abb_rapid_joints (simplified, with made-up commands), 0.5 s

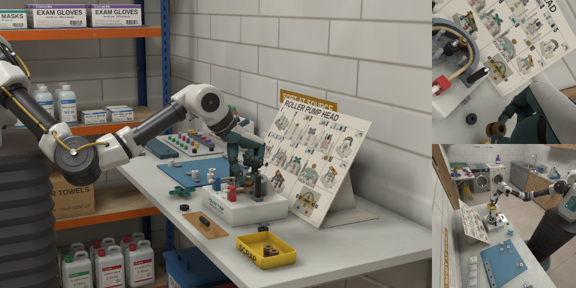R joints 30 44 88 39 -81 -14, 535 -513 147, 3 -21 -98, 99 14 0, 6, tips 15 31 124, 16 62 126, 6 44 64, -10 41 57, -22 41 52. Torso joints 433. Base. Camera -99 -1665 554, 42 88 -24, 90 -43 0
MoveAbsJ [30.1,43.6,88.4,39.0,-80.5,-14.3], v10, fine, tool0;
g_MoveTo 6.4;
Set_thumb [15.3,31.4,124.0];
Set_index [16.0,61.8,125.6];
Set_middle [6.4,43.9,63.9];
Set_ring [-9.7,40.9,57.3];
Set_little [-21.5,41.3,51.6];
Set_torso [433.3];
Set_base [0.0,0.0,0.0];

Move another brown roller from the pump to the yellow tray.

MoveAbsJ [30.3,48.7,67.0,48.2,-65.7,-29.4], v300, fine, tool0;
g_MoveTo 0.0;
Set_thumb [16.0,44.3,120.0];
Set_index [17.9,48.4,121.2];
Set_middle [6.4,44.9,62.4];
Set_ring [-10.2,42.1,56.1];
Set_little [-21.3,41.7,51.2];
Set_base [-0.2,0.1,0.0];
